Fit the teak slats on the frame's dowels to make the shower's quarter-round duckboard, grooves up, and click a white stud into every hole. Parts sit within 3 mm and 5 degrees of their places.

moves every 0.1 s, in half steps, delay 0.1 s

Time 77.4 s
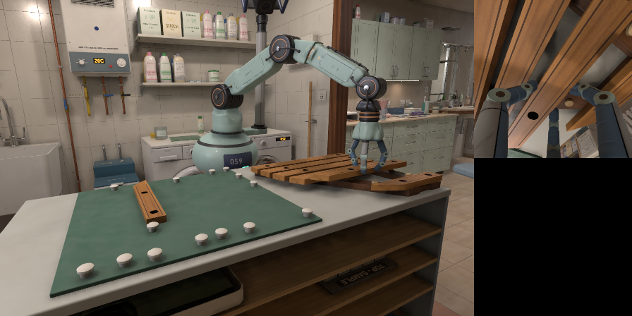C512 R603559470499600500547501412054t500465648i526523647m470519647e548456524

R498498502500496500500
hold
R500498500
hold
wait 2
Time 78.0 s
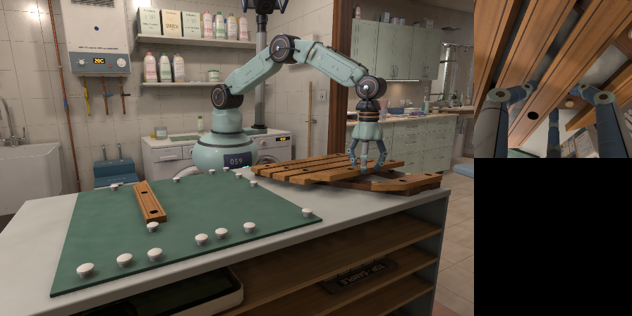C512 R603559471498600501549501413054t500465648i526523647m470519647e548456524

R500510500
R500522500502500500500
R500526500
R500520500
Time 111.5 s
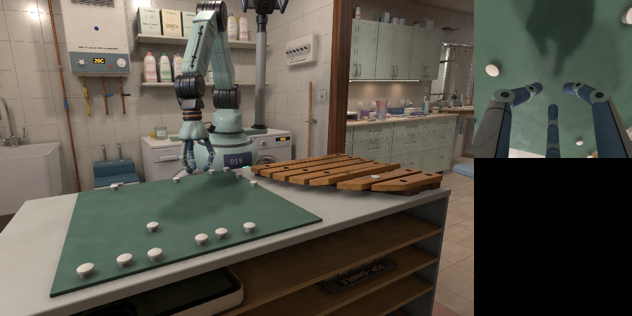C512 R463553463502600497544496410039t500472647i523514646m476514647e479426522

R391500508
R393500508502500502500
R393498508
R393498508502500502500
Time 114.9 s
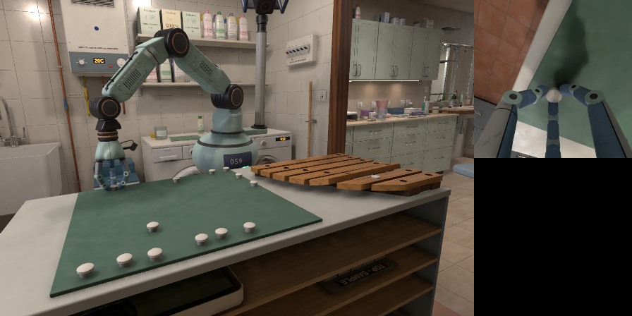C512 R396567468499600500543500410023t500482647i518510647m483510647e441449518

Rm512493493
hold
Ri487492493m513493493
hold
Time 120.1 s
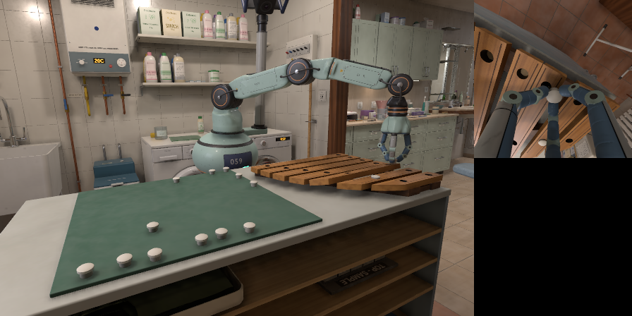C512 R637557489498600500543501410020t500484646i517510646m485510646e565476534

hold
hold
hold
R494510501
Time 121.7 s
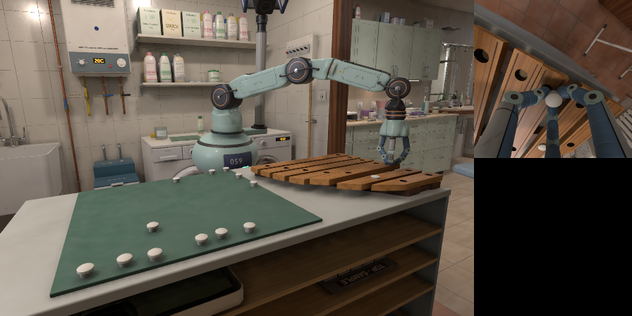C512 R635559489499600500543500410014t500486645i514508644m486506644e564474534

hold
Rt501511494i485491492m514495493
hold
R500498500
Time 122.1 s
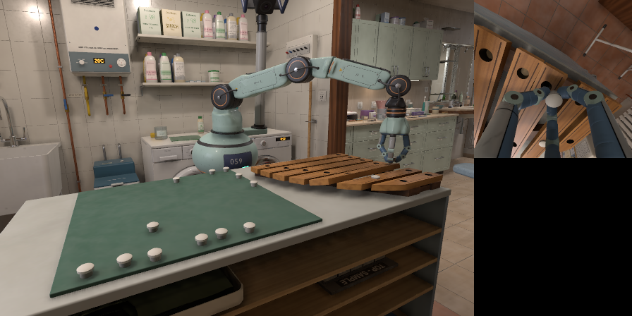C512 R635558489499600500543500410014t500486645i514509644m486506644e564474534

hold
hold
hold
R483504493
R466506484
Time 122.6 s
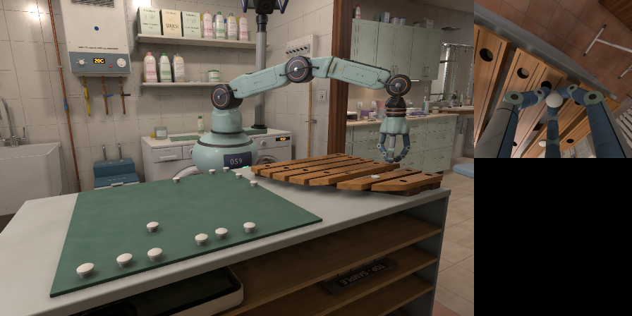C512 R635557489499600500543500410014t500487645i514509645m487507644e564474534

R455506478t501511494i485489491
R457508481
R472512487
R490516496
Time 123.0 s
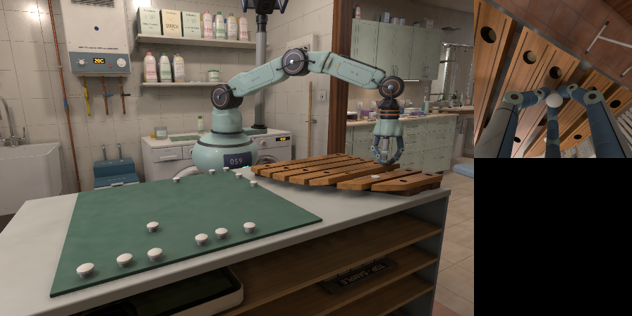C512 R627559485499600500543500410014t500487645i515507645m487507644e560466531

R498514500t501511495i483492491
hold
hold
Rt501505497i491496496m507497497
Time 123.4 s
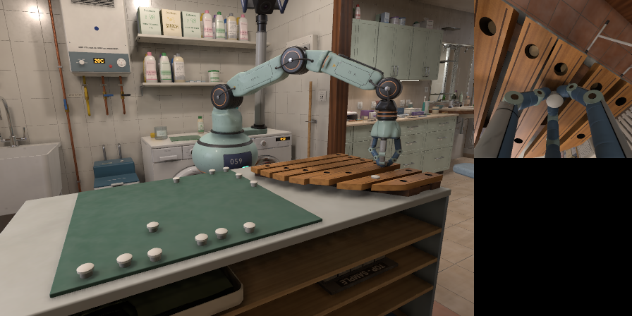C512 R625560484500600500543500410014t500487645i515507644m487508644e559466531

Rt500500499i499500500m501500500
Rt500498500i502501500m498501500
Rt500496500i504502500m497502500
Rt500488501i508505501m492505501
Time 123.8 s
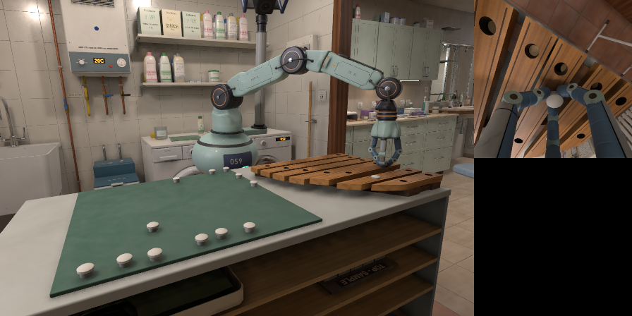C512 R625560484500600500543500410016t500486644i516507644m485508644e559466531

Rt500485502i510508502m489506502
Rt500484503i512509504m487508504
Rt500487503i513510504m487508504
Rt500490502i512509504m488507504
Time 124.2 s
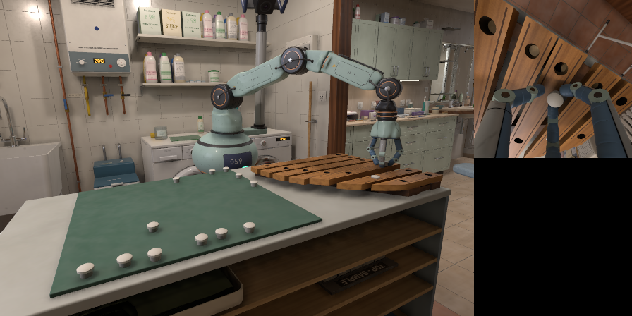C512 R625560484499600500543500410031t500475645i520511644m481511644e559466531

R502512500t500499500i501501501m499501501
Rt500510498i490495498m509494498
Rt500512497i489493497m511494497
R502504500t500512497i489494497m511494497
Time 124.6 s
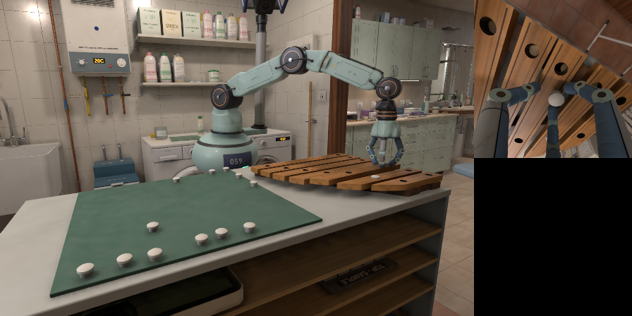C512 R625560484499600500543500410036t500470646i521512644m480511644e559466531

R502488498t500511496i493496497m507496497
R502470498t500509497i493496497m507496497
R502458500t500492503i510506504m489507504
R500466500t500489504i512508505m487508505
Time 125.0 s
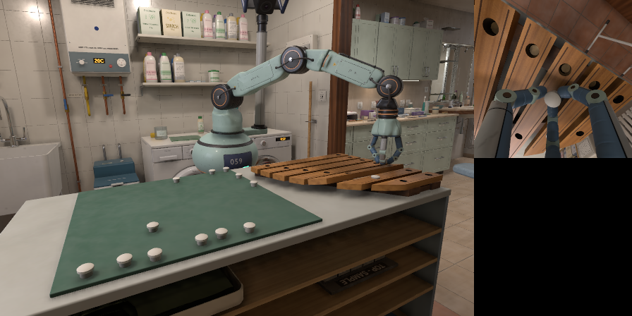C512 R626557484499600500543500410019t500481643i515508642m486508643e559464531

Rt500489504i513508505m485509505
R500498500500500500500t500497501i504503501m495503501
Rt500501500i499499500m501500500
hold
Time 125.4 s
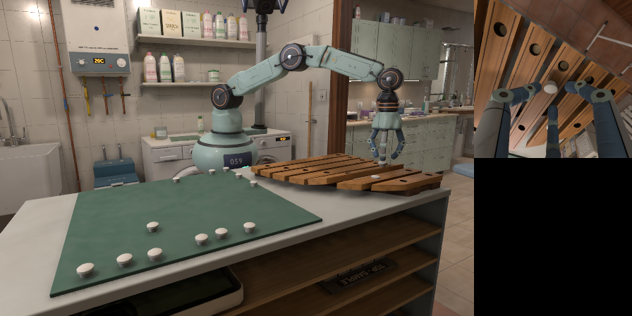C512 R626553484499600500543500410045t500471647i526515647m473515647e558462531

hold
hold
hold
Rm501499500
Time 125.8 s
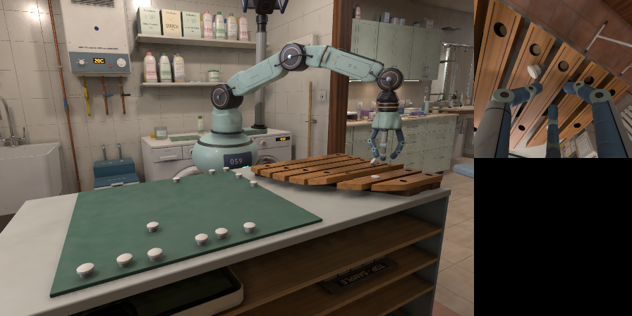C512 R626553484499600500543500410040t500472647i524514647m475514647e558463531

hold
hold
hold
hold
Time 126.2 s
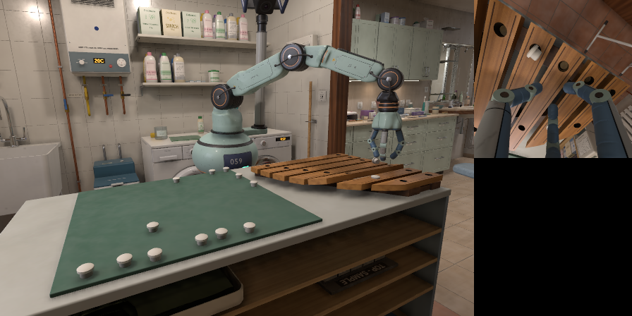C512 R626553484499600500543500410039t500472647i524514647m476514647e558463531

R502488512t500498500i502501500m498501500
R504480527500502500500
R504486551500504500500
R504500570500506500500
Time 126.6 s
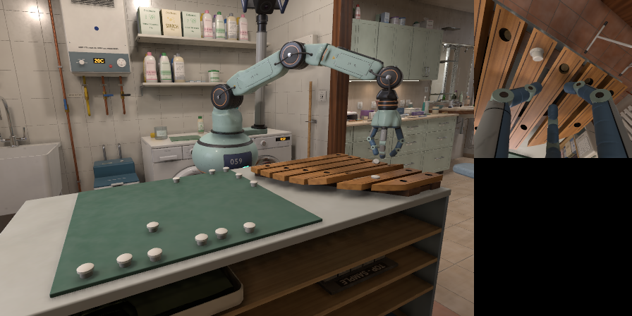C512 R626550487499600500543500410042t500471647i525514647m475514647e558460533

R505508566500506500500
R503510545502504500500
R502506525502502500500
hold
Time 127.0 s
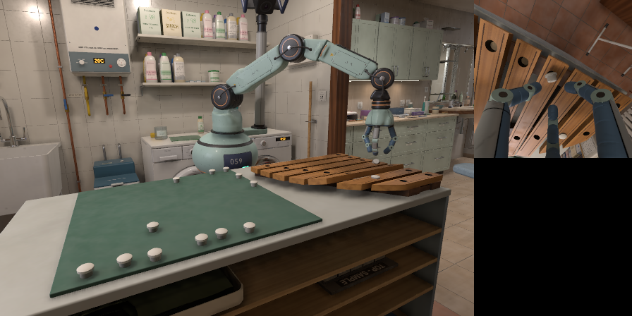C512 R627551500499600500540500408043t500470647i526515647m475515647e558453539

hold
hold
hold
R500502500500508500500
R502502502500514500500
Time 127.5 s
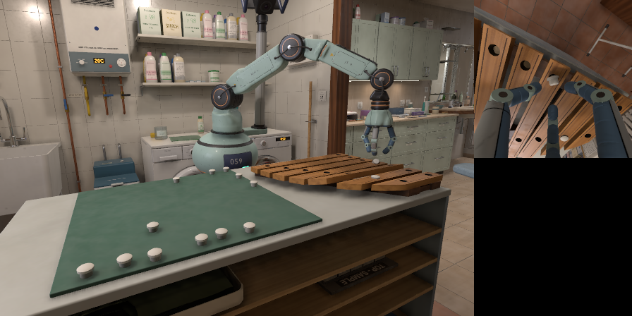C512 R627551500499600500539500408043t500470647i526515647m475515647e558453539

R501502504500516500500
R501502504500518500500
R502502502500520500500
R504504503500518500500
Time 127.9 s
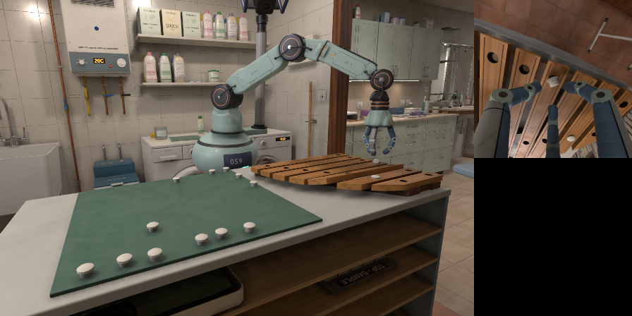C512 R627552501499600500528500404043t500470647i526515647m474515647e558453540

R503504505500518500500
R501502504500518500500
R501502504500518500500
R501502504500520500500
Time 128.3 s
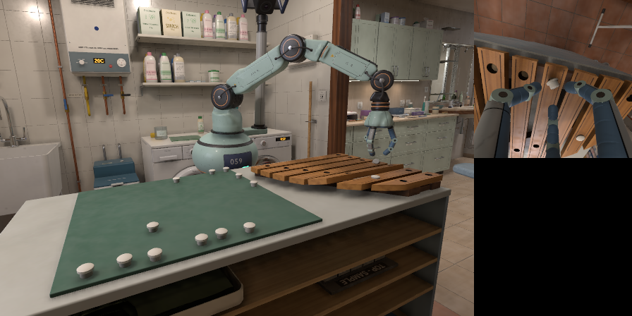C512 R628552502499600500512500401043t500470647i526515647m474515647e559453540

R504504503500520500500
R504504503500518500500
R501502504500518500500
R501502504500518500500
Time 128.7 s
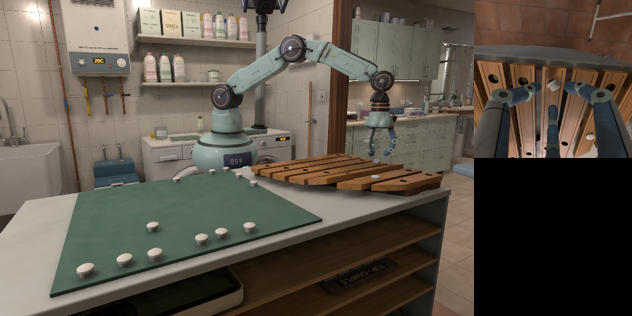C512 R628553503499600500499500400043t500470647i526515647m474515647e559454540

R501502504500518500500
R502504502500518500500
R502502502500518500500
R501502504500520500500
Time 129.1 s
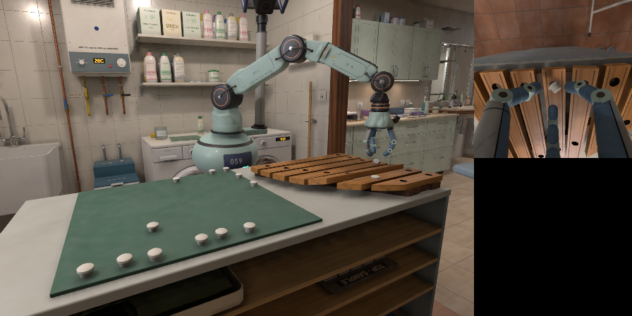C512 R629554503499600500484500401043t500470647i526515647m474515647e560454541

R501502504500520500500
R502506502500516500500
R502514502500510500500
R502524500500506500500
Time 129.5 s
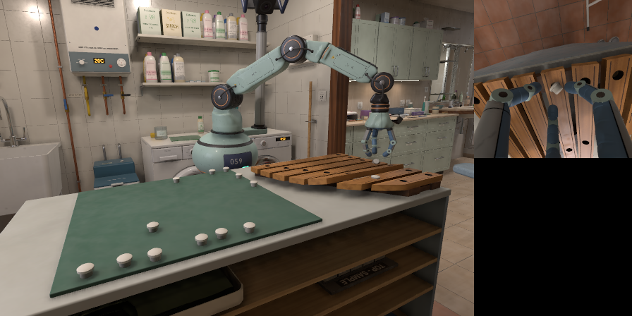C512 R629554504499600500472500404043t500470647i526515647m474515647e560454541

R500526500
R500524500
R500516500
hold
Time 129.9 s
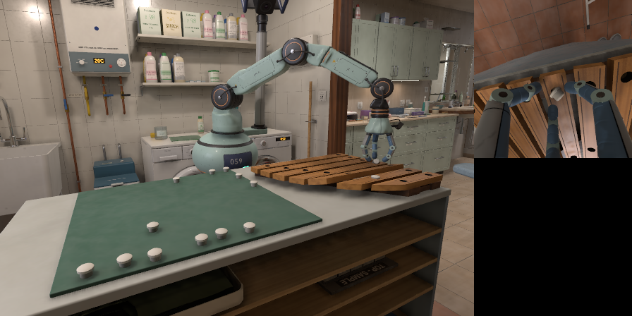C512 R629560504499600500470500405043t500470647i526515647m474515647e561457540

hold
hold
Ri497498501m503498501
hold
hold
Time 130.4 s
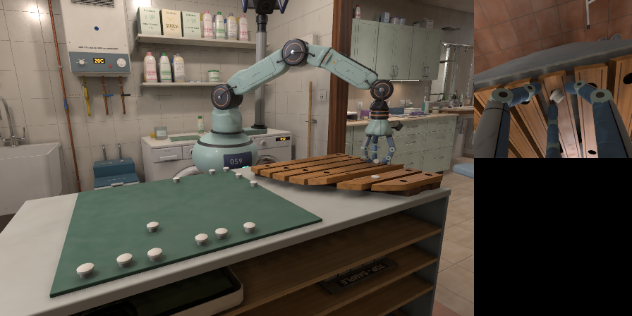C512 R629560504499600500470500405041t500470647i524514648m476514648e561457540

Ri497498501m503498501
Ri497498501m503498501
Ri496498500m504498500
Ri495498500m505497499
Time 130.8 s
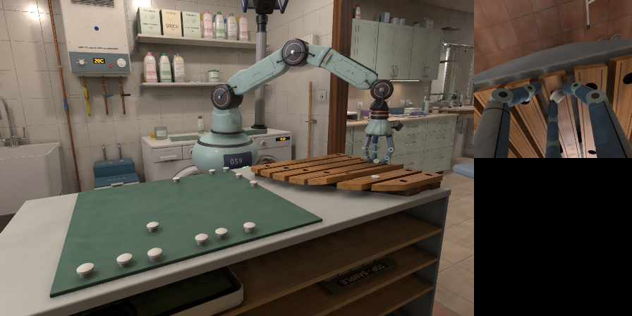C512 R629560504499600500470500405037t500470647i522512649m479512649e561457540

Ri495498499m505497499
Ri495497499m505497499
Ri495497499m505497499
Ri495497499m506497499
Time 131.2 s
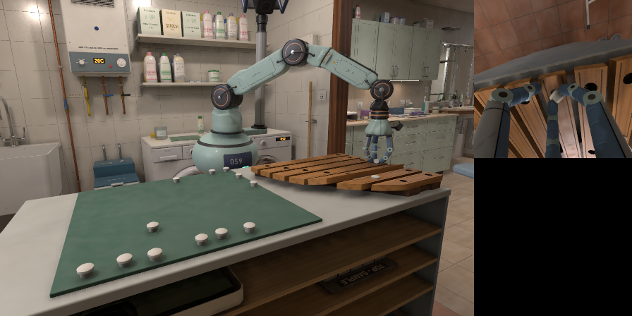C512 R629560504499600500470500405029t500470647i517510648m483509648e561457540

Ri494497498m507497498
R500498500i493496497m508498497
R500486500m508498497
R500474500i492497497m509499497
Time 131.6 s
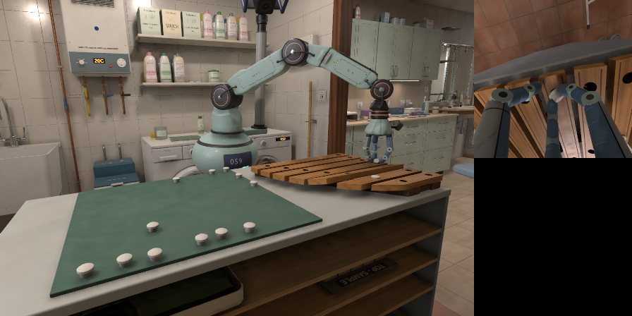C512 R629560504499600500470500405027t500470647i516508648m485508648e561457540

R500466500i491499497
R500468500i490501497m509500497
R500480500
R500494500
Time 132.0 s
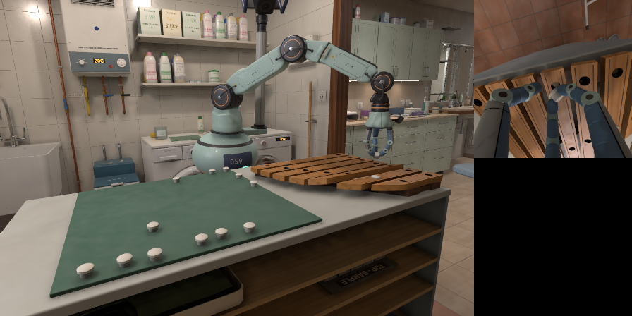C512 R629553504499600500470500405027t500470647i516508648m485508648e560453541

hold
hold
hold
R481500493501492504500
R458500483504486511500
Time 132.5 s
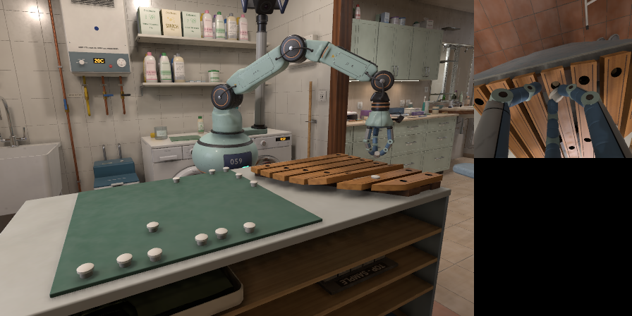C512 R629553504499600500470500405027t500470647i515508648m485508648e560453541

R442500474506482515500
R432500472507478517500
R426500469509476518500
R428498470511476518500
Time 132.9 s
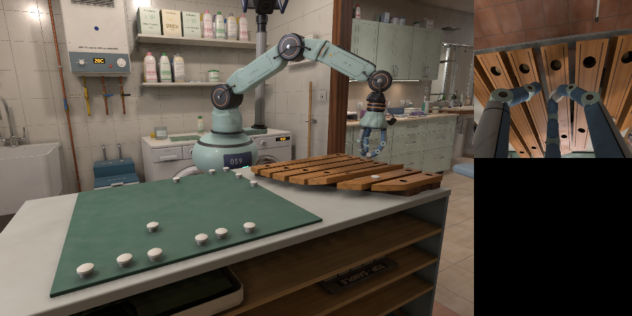C512 R617553499489599503483501402027t500470647i515508648m485508648e557452538

R426498469511476518500
R426500469511476518500
R426502469513476518500
R426502469513476518500
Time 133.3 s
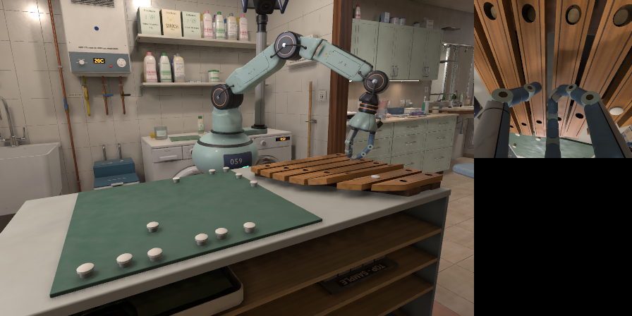C512 R601552493476597508500509400027t500470647i515508648m485508648e553452533

R428500470513478516500
R426500469515478517500
R428500470515478517500
R428500470515478517500
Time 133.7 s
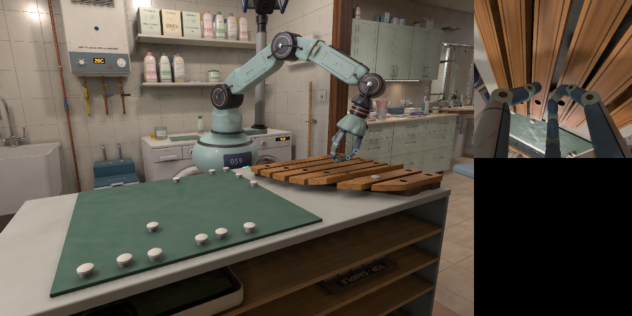C512 R584552487462592514515521403027t500470647i515508648m485508648e550453528

R428502470518478515500
R428502470518478515500
R426500469519480517500
R426500469520480515500
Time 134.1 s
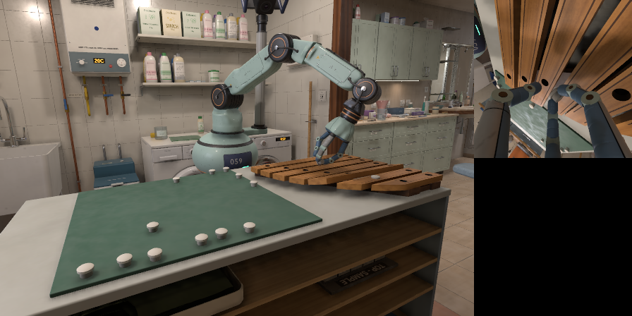C512 R566552479448584518529537412027t500470647i515508648m485508648e545457521

R426502469520480515500
R426502469520482515500
R428500470520482514500
R426500469522482514500
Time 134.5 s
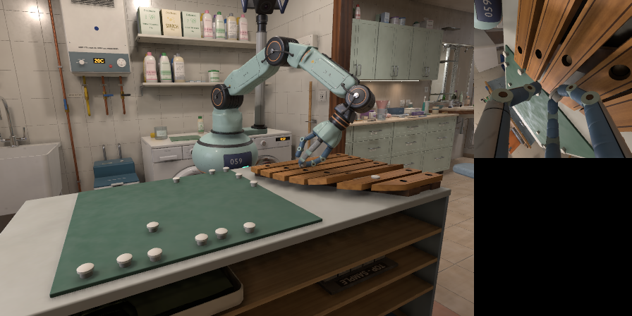C512 R550552473437574522536554424027t500470647i515508648m485508648e541460515

R426502469524482514500
R426502469524484514500
R426502471524484514500
R426500469524484514500
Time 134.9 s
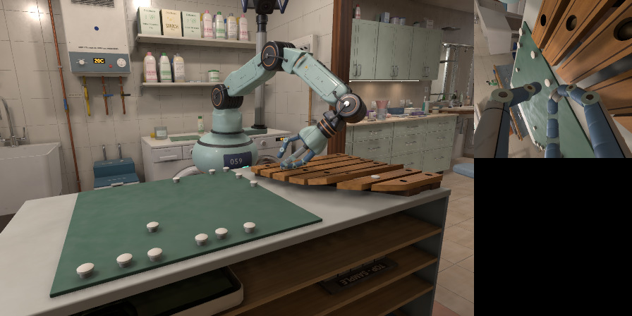C512 R533552466427563526539570440027t500470647i515508648m485508648e537466509

R426502469524486512500
R426502469524486512500
R426502471524486512500
R426500471526488513500
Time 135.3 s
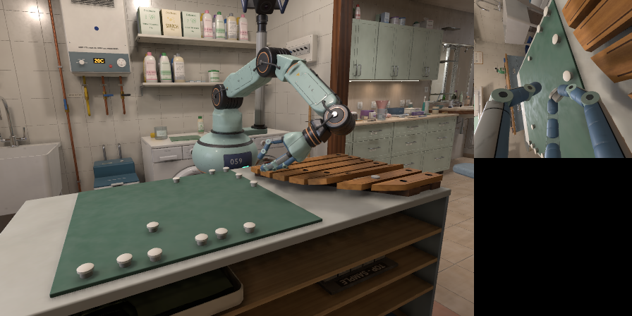C512 R519552460420553528538581456027t500470647i515508648m485508648e533470505

R426500469526488513500
R428502470526488513500
R428508472526490513500
R435518475524492512500
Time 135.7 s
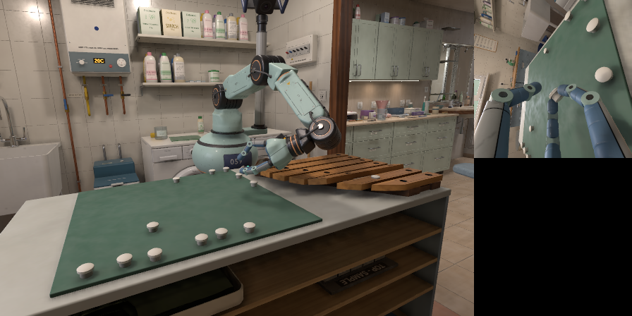C512 R501552453413538531533592479027t500470647i515508648m485508648e525480499

R458534483515494509500
R483548493506498503500
R496546497
R500536500
